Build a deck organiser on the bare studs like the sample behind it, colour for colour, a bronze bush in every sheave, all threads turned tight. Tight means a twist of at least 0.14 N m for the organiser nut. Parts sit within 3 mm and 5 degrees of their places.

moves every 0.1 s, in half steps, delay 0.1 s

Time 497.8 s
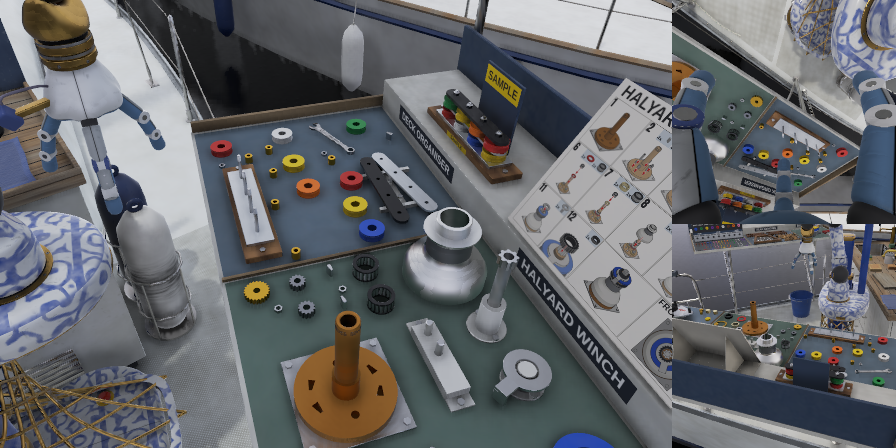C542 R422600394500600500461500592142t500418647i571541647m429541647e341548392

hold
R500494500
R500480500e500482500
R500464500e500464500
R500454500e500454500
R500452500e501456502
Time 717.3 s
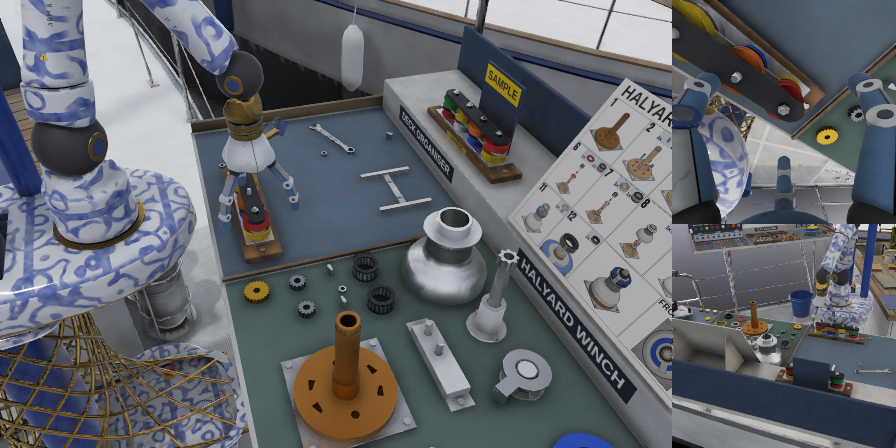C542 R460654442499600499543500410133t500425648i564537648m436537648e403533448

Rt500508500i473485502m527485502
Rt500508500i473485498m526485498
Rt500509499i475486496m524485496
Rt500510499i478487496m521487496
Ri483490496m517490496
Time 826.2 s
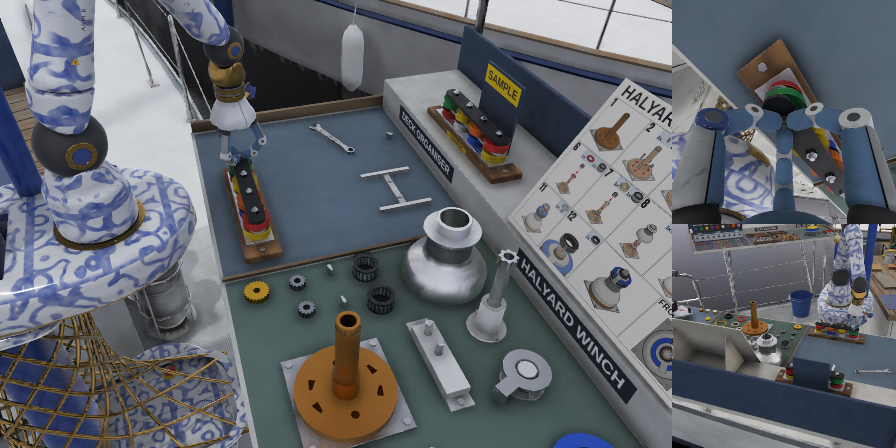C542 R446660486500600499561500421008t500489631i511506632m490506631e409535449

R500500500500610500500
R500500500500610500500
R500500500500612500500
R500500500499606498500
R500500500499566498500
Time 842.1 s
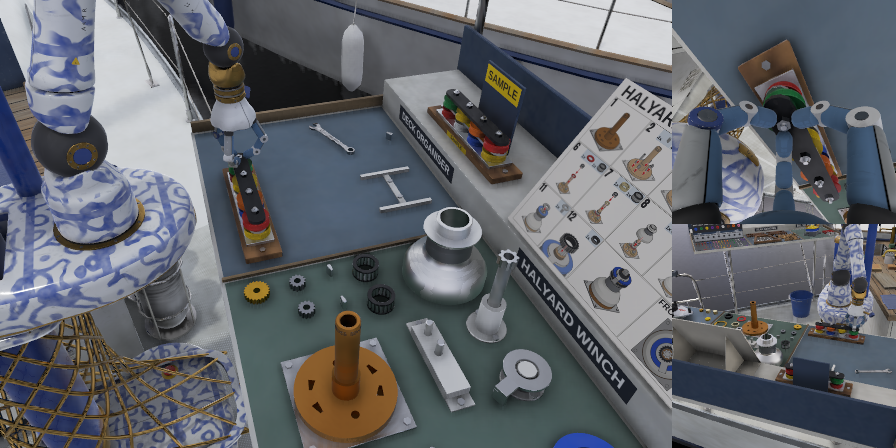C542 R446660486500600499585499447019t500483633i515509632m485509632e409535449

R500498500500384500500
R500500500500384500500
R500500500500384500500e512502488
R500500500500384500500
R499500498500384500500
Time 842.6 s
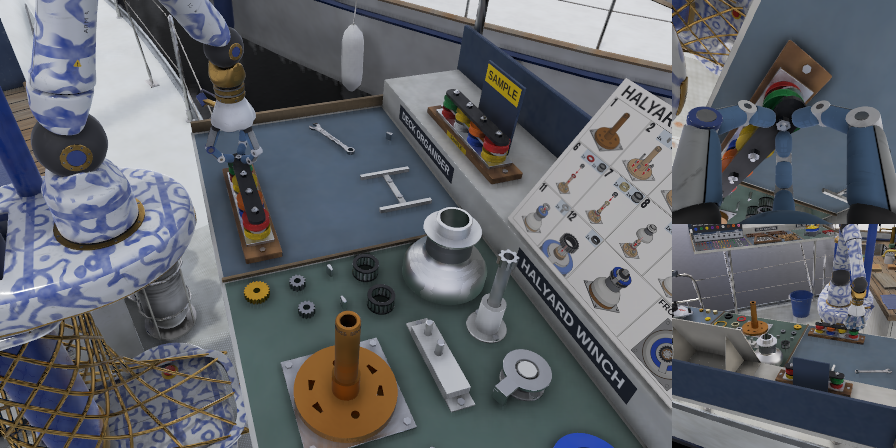C542 R446660487500600500587500549020t500482633i515509632m485509632e411535447

R499500498500384500500
R500500500500384500500
R500500500500384500500
R500500500500384500500
R500498500500386500500
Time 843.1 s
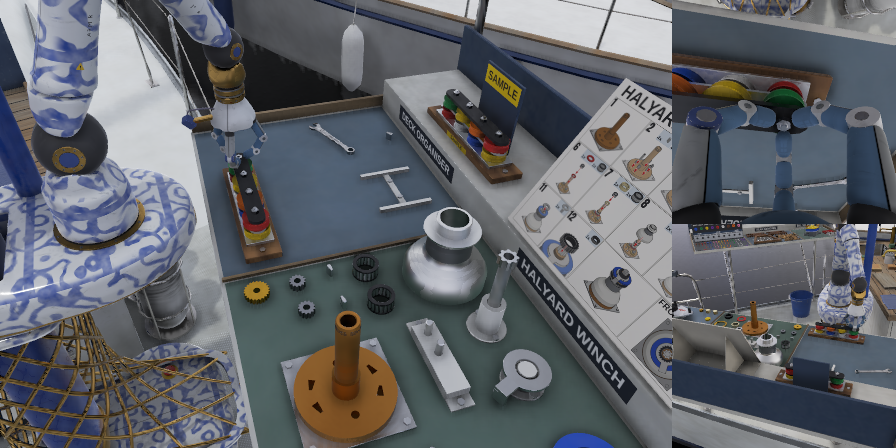C542 R446660486500600500498500600020t500482633i515509632m485509632e413536444

R500498500500386500500
R500500500500384500500
R500500500500384500500
R500500500500384500500
R500500500500392500500e520504482
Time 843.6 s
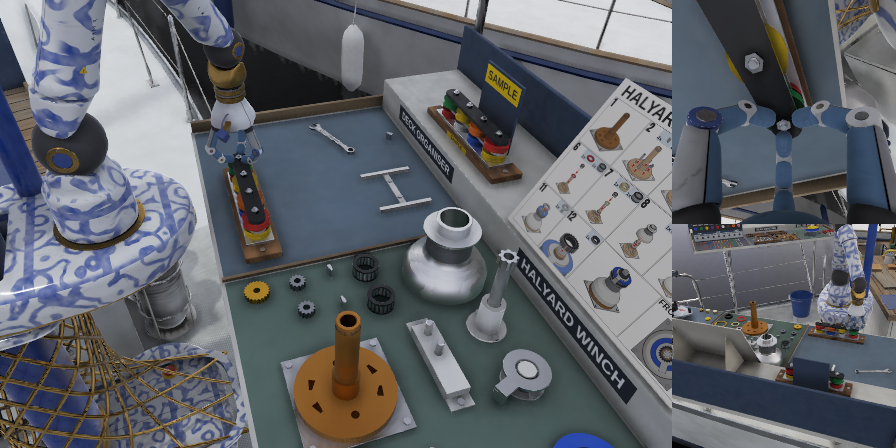C542 R446660487499600500411499546020t500482633i515509632m485509632e416536441

R500500500500432500500
R502500499500474500500
hold
hold
hold
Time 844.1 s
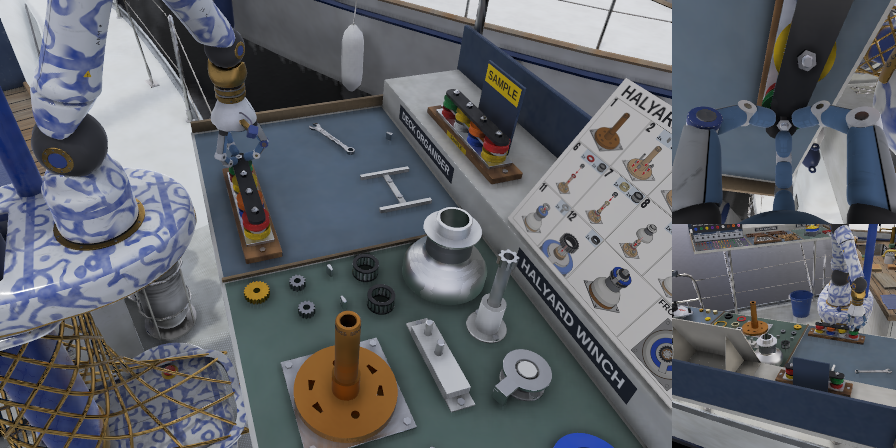C542 R446660487499600500400499495020t500482633i515509632m485509632e419537439

hold
hold
R500500500
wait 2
R500500500500506500500t500505500i496498500m504498500
R500500500500514500500
R500500500500518500500t500505500i496498500m504498500
R500500500500524500500t500505500i496498500m504498500
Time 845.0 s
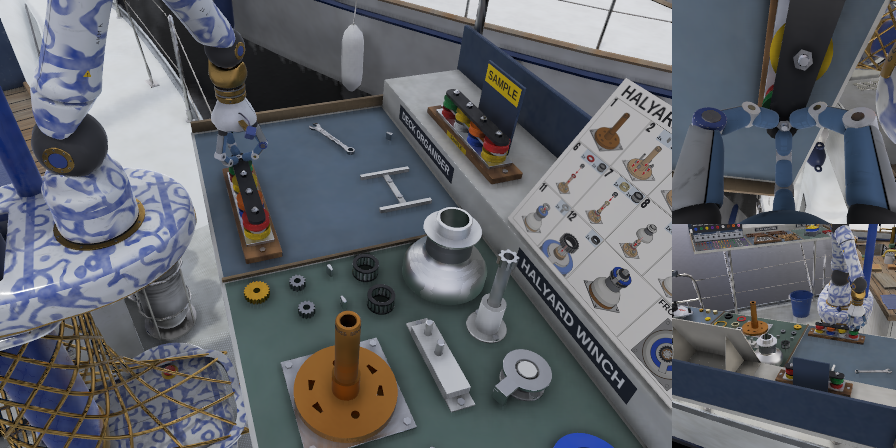C542 R446660487499600500400499502013t500486633i513507632m487507632e419537439

R500500500500558500500t500502500i501500500m504498500
R500500500500596500500t500502498i497498498m503498498
R499500498500612500500t500505495i491495493m508495493
R499500498500616500500t500509493i486492489m512492489
R500500500500618500500t500510493i486493489m513492489
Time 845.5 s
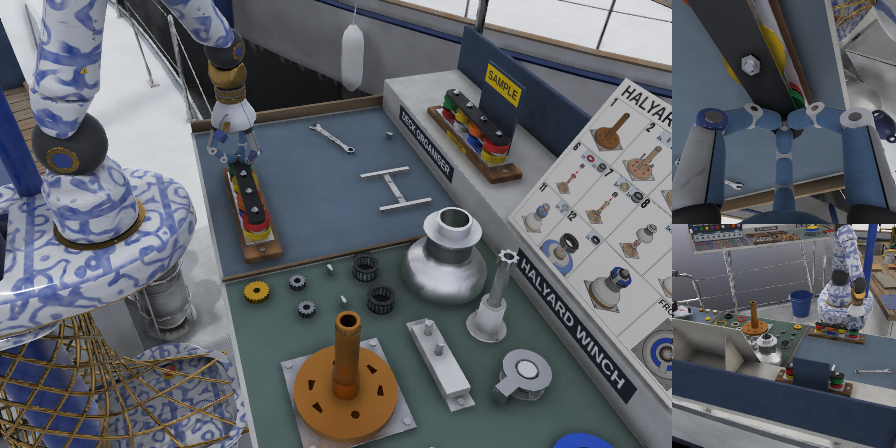C542 R446661486499600500427499568009t500488632i511506632m490506632e416536442

R500498500500616500500t500509494i487493490
R500498500500616500500m512493491
R500498500500616500500
R500498500500618500500
R500498500500616500500
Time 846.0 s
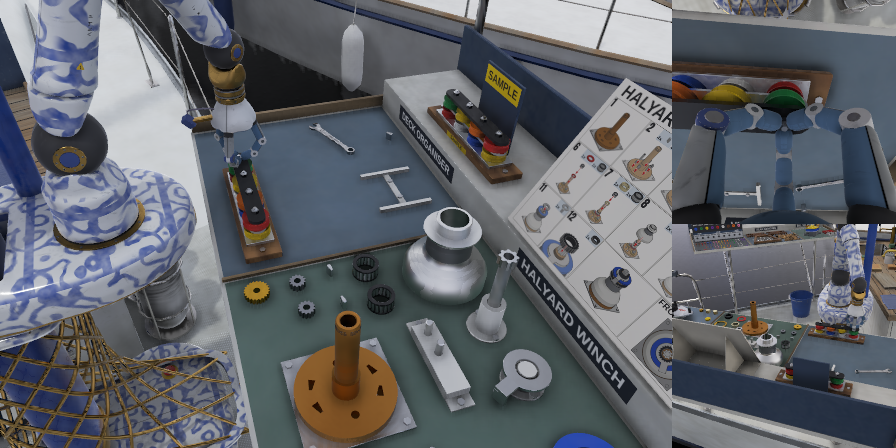C542 R446661486500600500526500597008t500489632i511506631m490506631e413536445

R500498500500616500500
R500498500500616500500
R501498502500618500500
R501498502500618500500
R500498500500616500500
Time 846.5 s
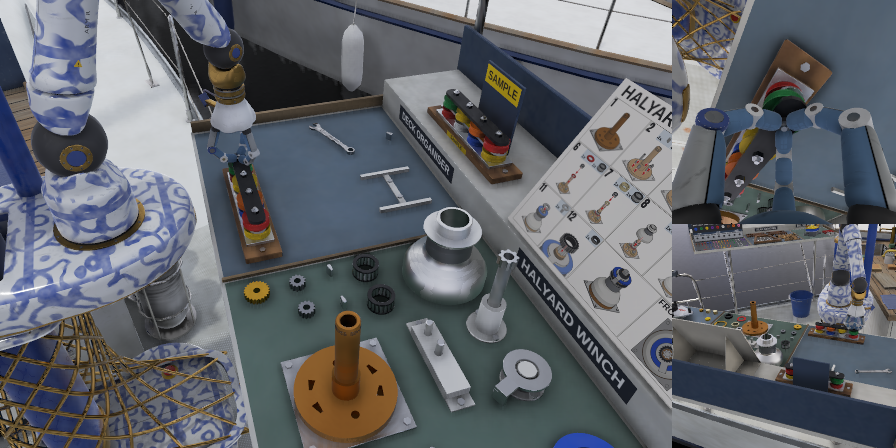C542 R446661486500600500598500522007t500488632i510506631m490506631e411535448

R500498500500616500500
R500498500500616500500
R500498500500616500500
R500498500500618500500
R500498500500618500500
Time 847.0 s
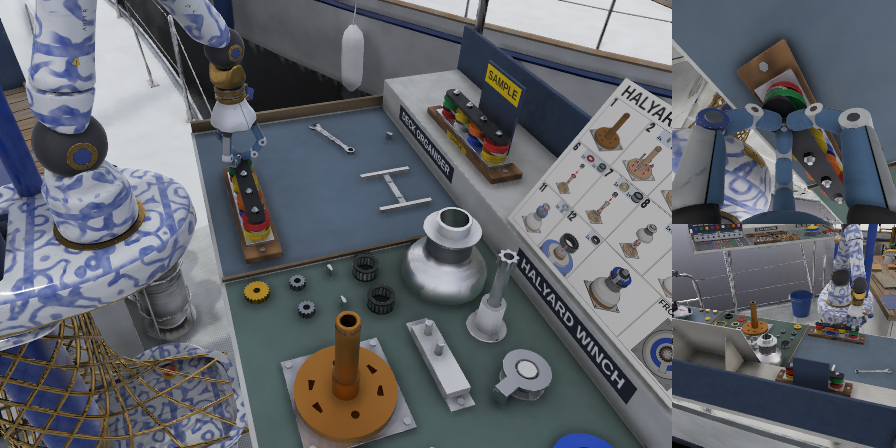C542 R446661486499600500566500424008t500489632i510506631m490506632e409535450

R500498500500616500500
R502498499499616498500
R500498500499616498500
R500498500500608500500
R500498500500570500500
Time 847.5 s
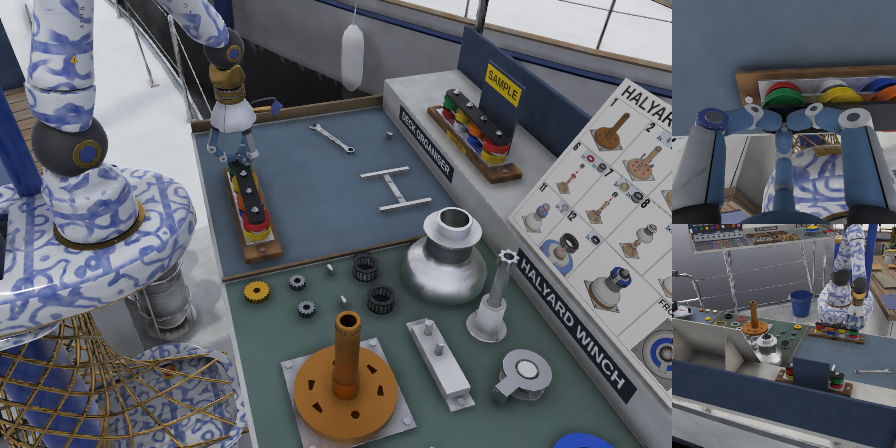C542 R446661486500600500465500406007t500489632i510506632m490506632e407535452

hold
hold
hold
hold
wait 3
R500496500500494500500t500504497i493497495m506496495
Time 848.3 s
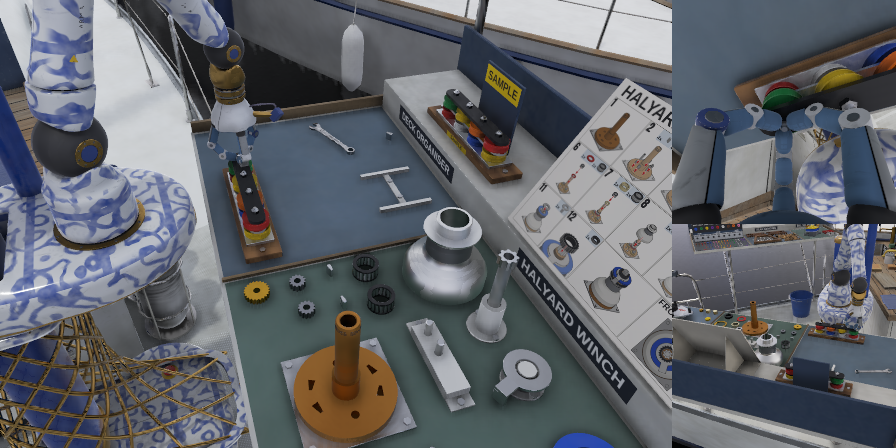C542 R446661486500600500446500416007t500489632i510506632m490506632e407535452

R500494500500488500500t500501500i499500500m501500500
R500494500500480500500t500499500i501500500m499500500
R500496500500468500500t500498500i501500500m499501500
R500500500500436500500t500497499i502500499m499501499
R500500500500404500500t500497499i502501499m498502499
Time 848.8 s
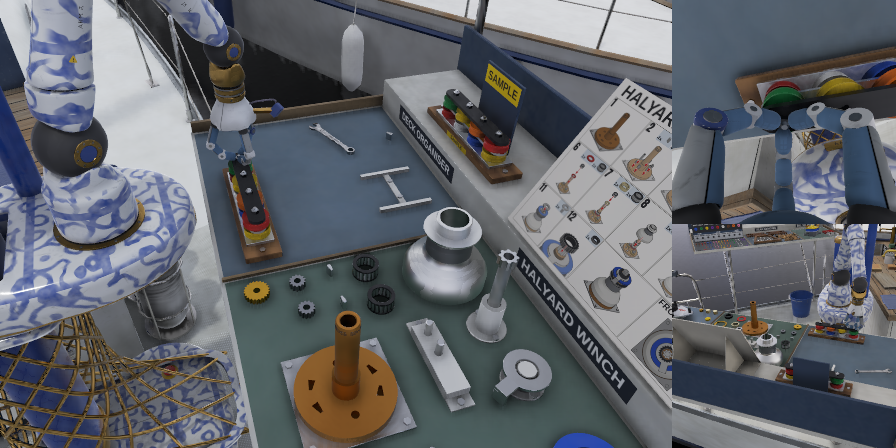C542 R446660487500600500474500403012t500486632i512507632m488506632e407535452

R500500500500388500500t500497500i503501500m497502500
R500500500500384500500i503501500
R501500497500384500500i502501500
R501500497500384500500t500499500i501501500
R500500500500384500500t500499501
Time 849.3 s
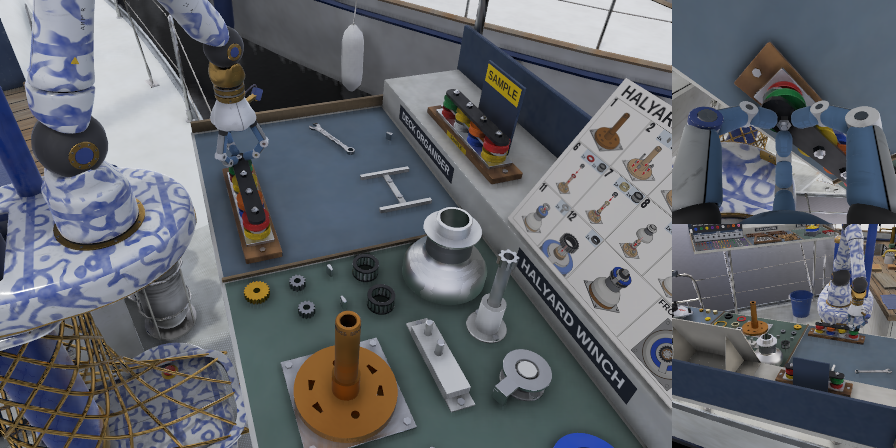C542 R446660486500600500571500430018t500483632i515509632m485508632e408535450

R500500500498384501500i500500501
R500500500498384501500t500499501
R500498500500384500500
R500498500501384502500
R500500500500384500500
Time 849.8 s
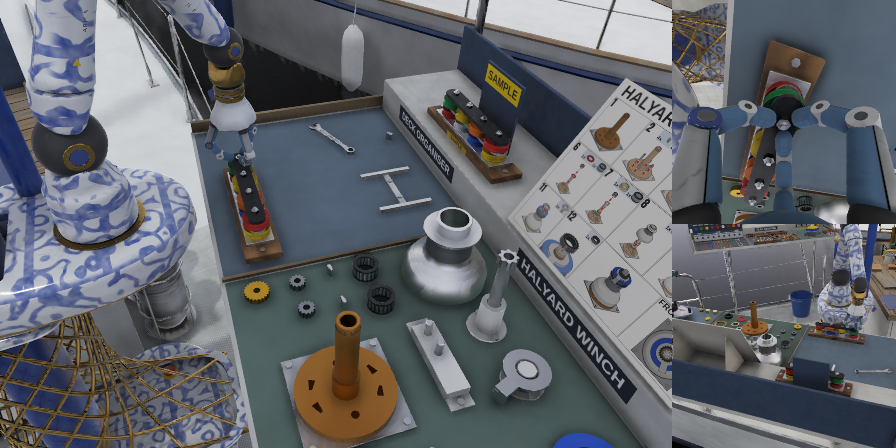C542 R446660487500600500598500519019t500482633i515509633m485508632e410535448

R500500500500386500500
R500500500500386500500
R500500500500384500500
R500500500500384500500e514502487
R500500500500384500500
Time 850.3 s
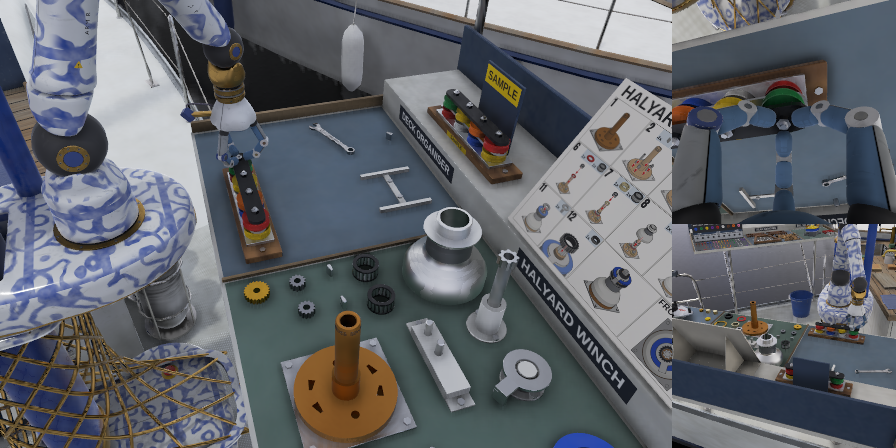C542 R446660487500600500530500595019t500482633i515509633m485508632e411535446

R499500498500384500500
R500500500500384500500
R500498500500384500500
R500498500500384500500
R500500500500384500500
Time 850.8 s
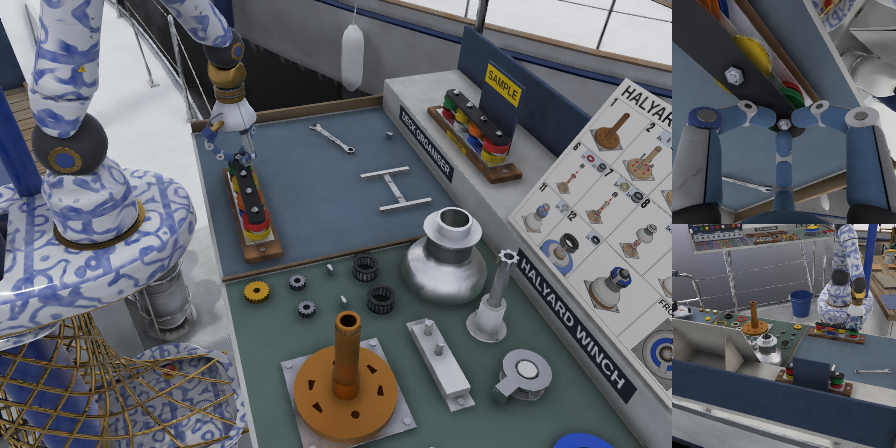C542 R446660486500600501430499572019t500482633i515509633m485508632e415536443

R500500500500384500500
R500500500500392500500
R500500500499432498500
hold
R500500500500496500500
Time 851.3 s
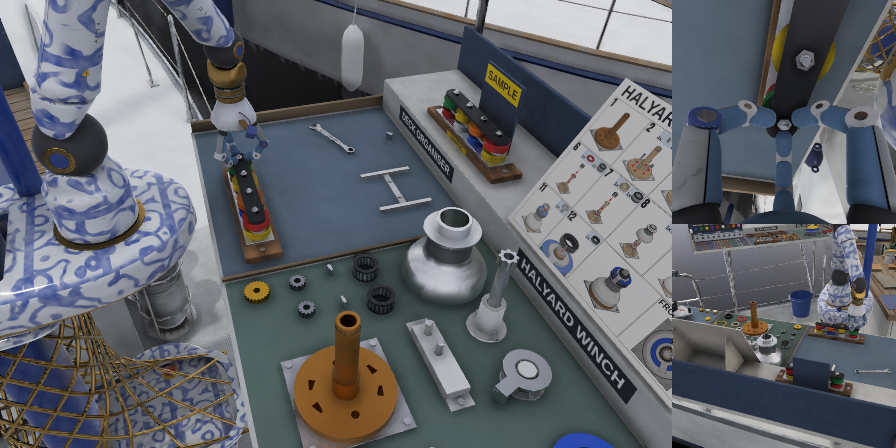C542 R446660487500600500400500496019t500482633i515509633m485508632e418537440

hold
hold
hold
hold
R500500500500508500500t500505500i495498500m504498501
R500502500500514500500
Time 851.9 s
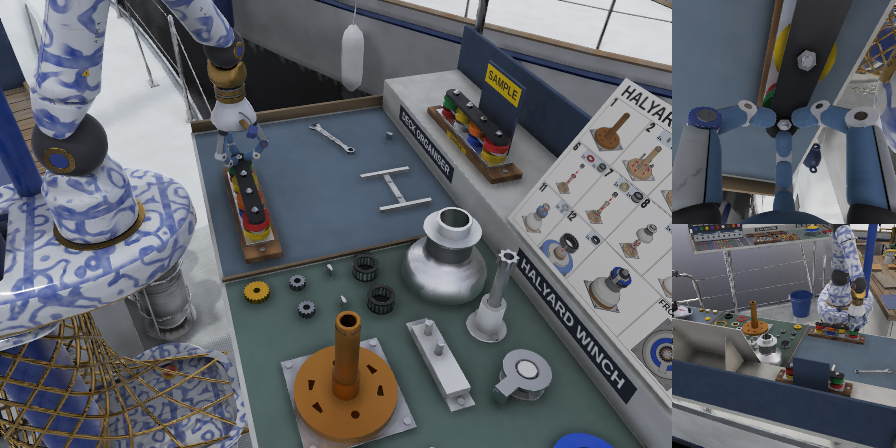C542 R446660487500600500400500496019t500482633i515509633m485508632e418537440

R500500500500516500500t500505500i495497500m504498500
R500500500500524500500t500505500i498498500m505497500
R500500500500556500500t500500499i499499499m501499499
R500500500500590500500t500505496i491495494m508495494
R500502500500608500500t500511491i483491486m515491486
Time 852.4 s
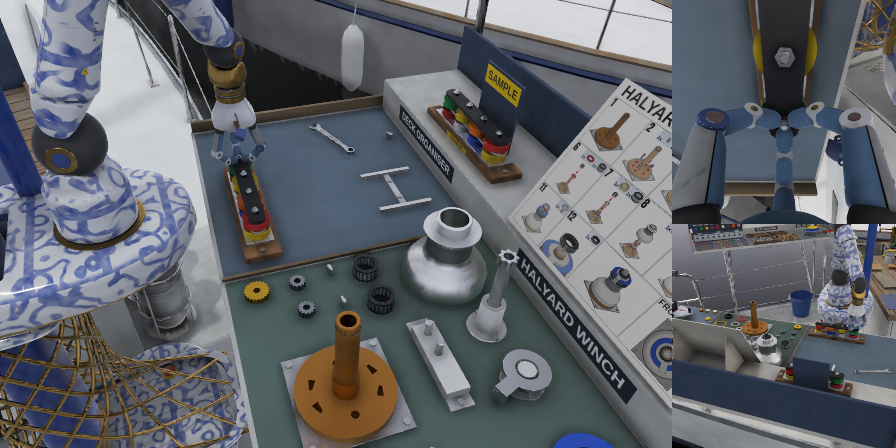C542 R446660487500600500405500530010t500487633i512506633m489507633e417536441

R500500500500612500500t500515488i479489481m519488481
R500500500500612500500t500514489i480489482m519489483
R500498500500610500500i481489483
R500498500500610500500t500514490
R500498500500612500500
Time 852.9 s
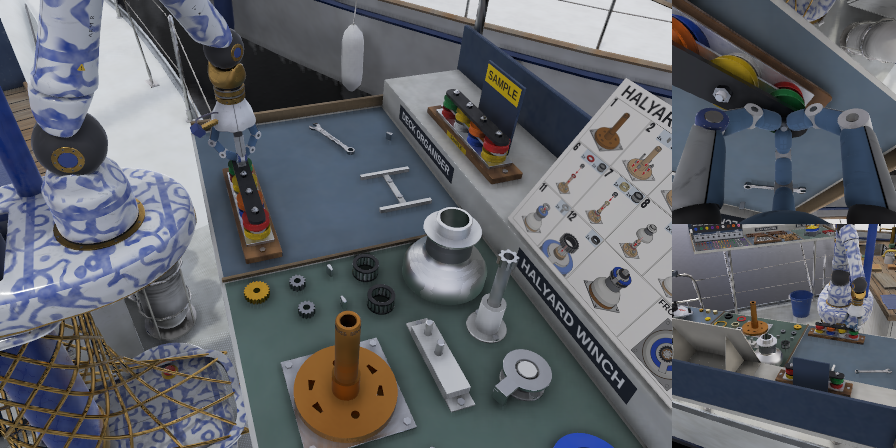C542 R446661486500600500477500597008t500488632i510506632m489505632e414536444

R500498500500612500500
R500498500500610500500
R500498500500610500500
R500498500500612500500
R500498500500612500500
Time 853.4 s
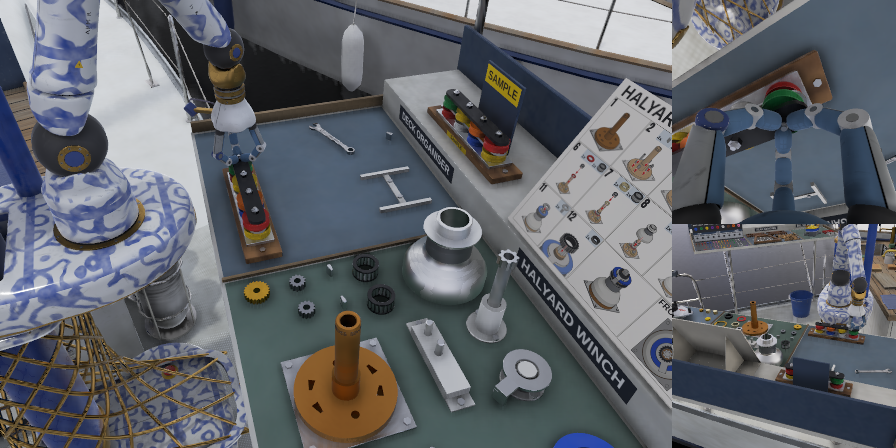C542 R446661486500600500572500570008t500488632i510506632m489505632e412535447

R500498500500612500500
R500498500500612500500
R500498500500610500500
R500498500500610500500
R500498500500610500500
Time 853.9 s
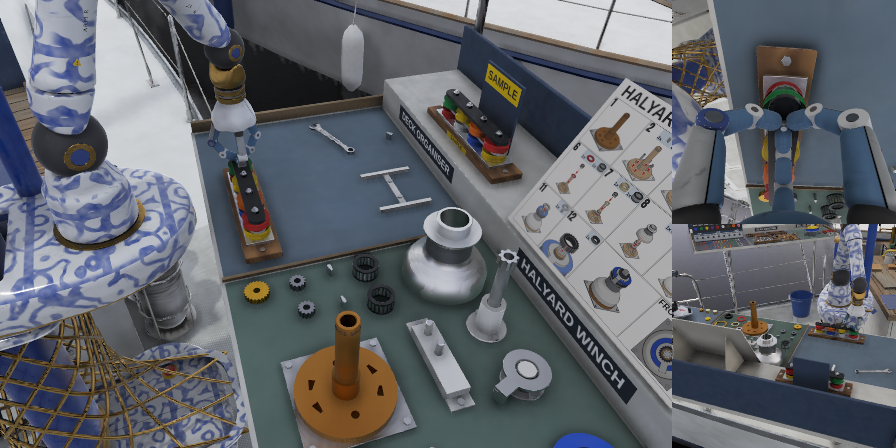C542 R446661486500600500597500474008t500488632i510506632m489505632e410535449

R500498500500612500500
R500498500500612500500
R500498500500612500500
R500498500500612500500
R500498500500610500500
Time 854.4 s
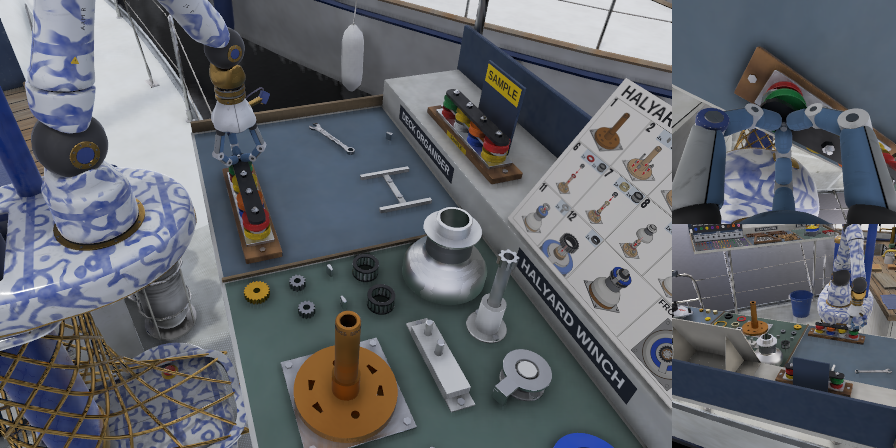C542 R446661486499600500527500404008t500488632i510506632m489505632e408535451

R500498500500608500500t500512490i483489484m518491484
R500498500500592500500t500510492i486491487m515493487
R500498500500572500500
R502498499500542500500t500512491i482491485m516490485
R502500499t500514489i479491482m517488483
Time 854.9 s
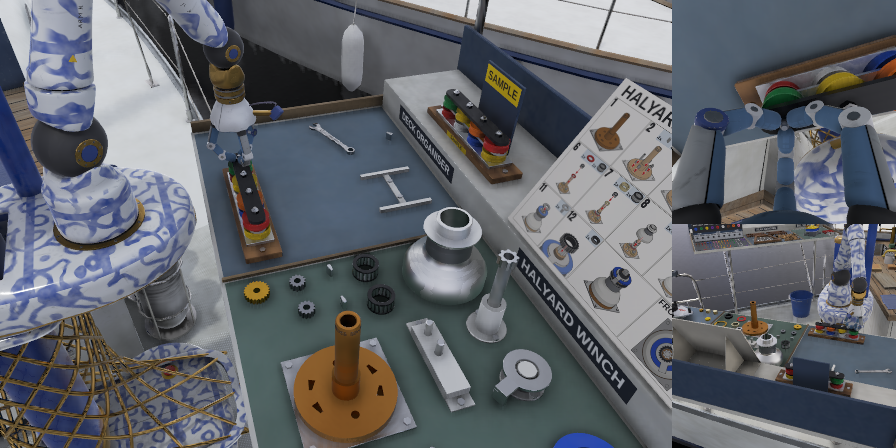C542 R446661487500600500449500414009t500488632i513505633m491508633e406535452

Ri478491481m518486482
hold
Rt500511492i482493486m514489487
R502498499t500504497i493497496m505496496
Rt500499500i501500500m499500500
R502498499500494500500t500498500i501501500m499501500
R500498500498486501500t500497500i502501500m498501500
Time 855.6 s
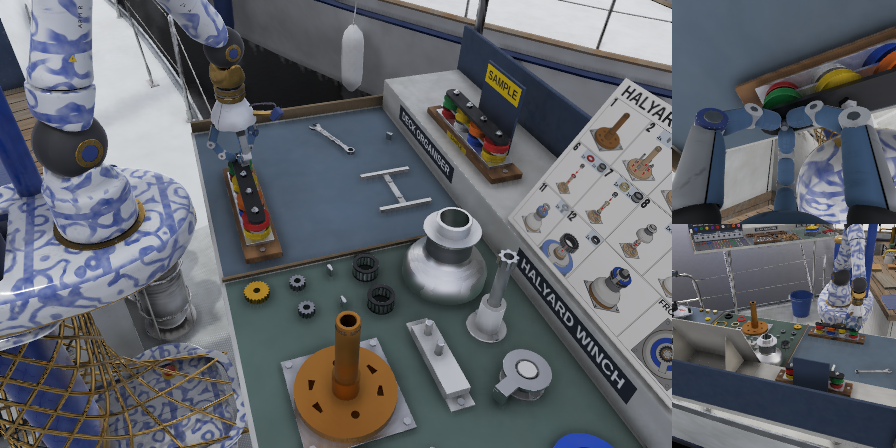C542 R446660486500600500447500415010t500488632i512504633m490509633e406535452

R500498500498480501500t500497500i503502500m498501500
R500500500500470500500t500496500i504502500m496502500
R500500500500440500500i502503500m496501500
R500500500500408500500m497500500
R500500500500394500500m498499500
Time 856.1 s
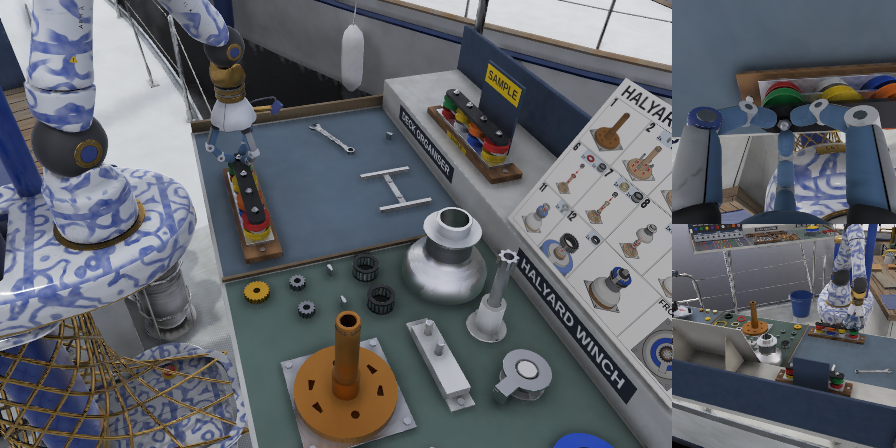C542 R446660487500600499481499402019t500483632i516507633m486510633e407535452

R499498498500392500500
R499498498500390500500
R500500500500390500500
R500500500501392502500
R500500500501392502500
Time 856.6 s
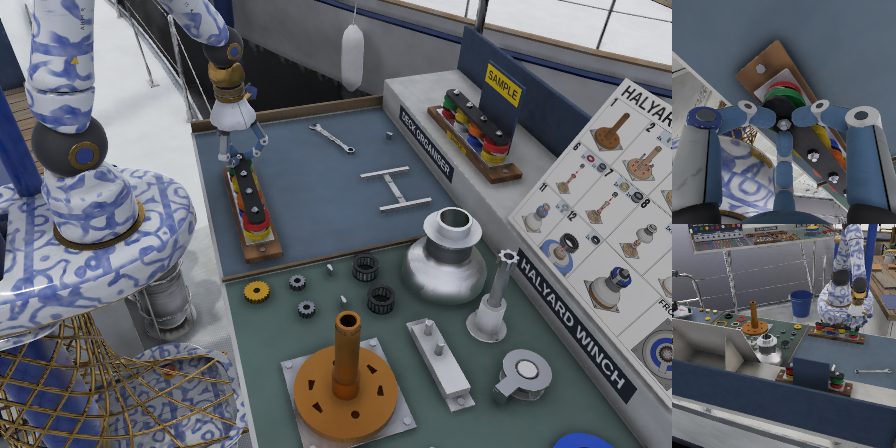C542 R446660487500600499573499432020t500482632i516508633m485509633e408535450

R502500499500392500500
R500500500500398500500
R500500500500436500500
R500500500500476500500
hold
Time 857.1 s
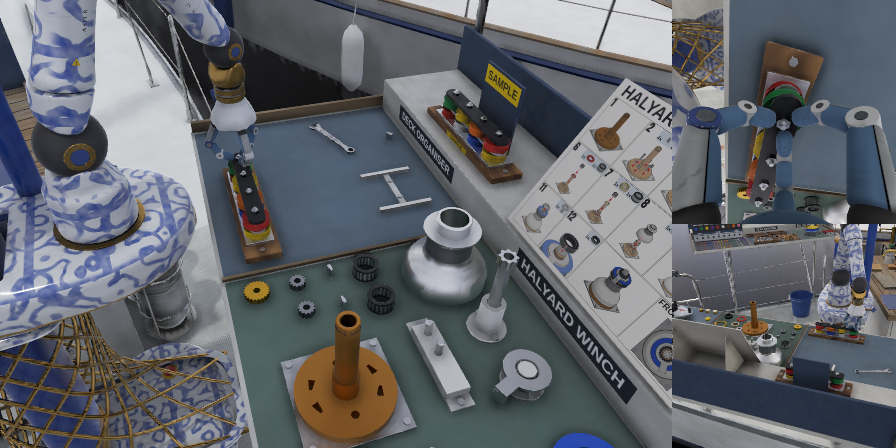C542 R446660487500600500600500505020t500482632i516508633m485509633e409535449

hold
hold
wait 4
R500500500500464500500
R500500500500432500500
R501500497500448500500
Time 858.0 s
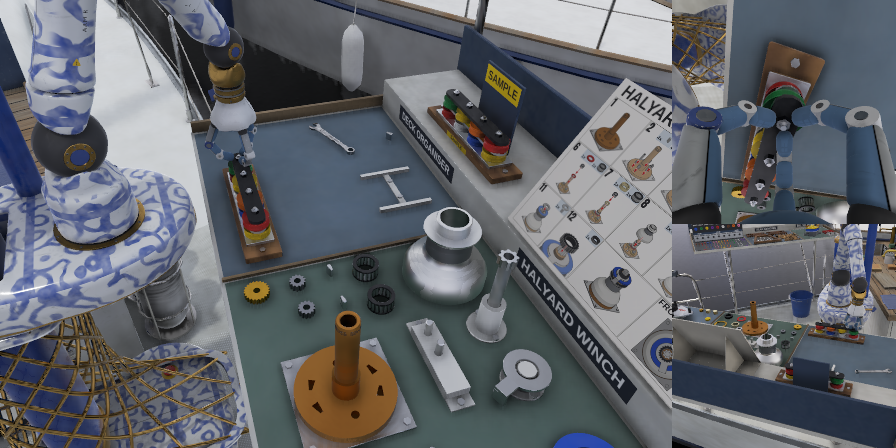C542 R446660487500600500598500522020t500482632i516508633m485509633e410535448

hold
R500500500
hold
Rt500503501i497499500m503498500
R500500500t500505501i495498500m504497500
R500502500m504497500
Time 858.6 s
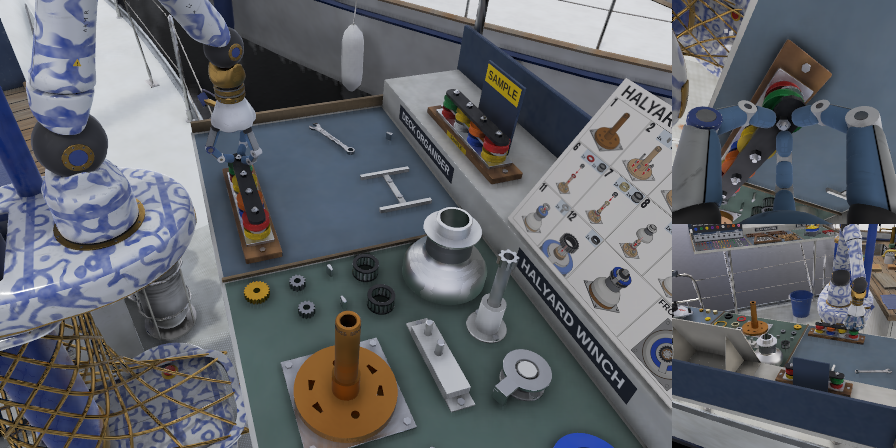C542 R446660486500600500593500537019t500483632i516508633m485509633e410535448

Rt500505500i495497500m505497500
R500502500t500500499i495497500m505497500
R500504500500506500500t500500499i499499499m501499499
R500504500500514500500t500510493i487493489m513493489
R500504500500528500500t500519485i477488476m523487476
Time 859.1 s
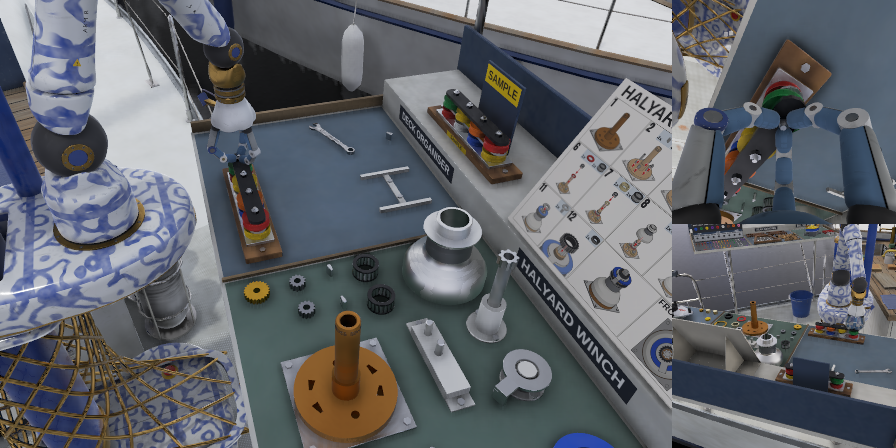C542 R446661487500600500594500534010t500486633i511505633m489506633e410535448

R500502500500540500500t500524480i472485467m528484467
R500502500500546500500
R500502500500548500500m528483467
R500502500500550500500t500522480
R500502500500548500500i471484467
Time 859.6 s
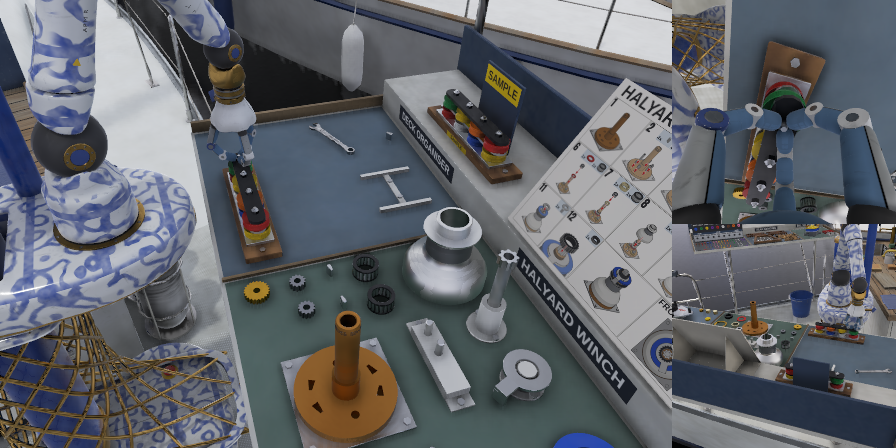C542 R446661486500600500600500502008t500488632i511506632m490507632e410535449

R500502500500544500500
R500502500500536500500
R501502502500522500500
hold
Rt500523479i469486466m526480466
